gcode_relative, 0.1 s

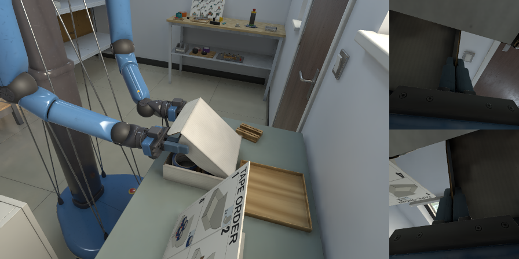R 534 -105 151, 99 7 9, -8 99 8, 7. L 502 109 144, 97 22 8, -21 97 -8, 7. Base. Camera 748 -594 607, -29 75 -59, 91 41 7

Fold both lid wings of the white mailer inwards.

T1 G91 G1 X0.0 Y0.0 Z0.0 A0.0 B0.0 C0.0 S0.0
T2 G91 G1 X0.0 Y0.0 Z0.0 A0.0 B0.0 C0.0 S0.0
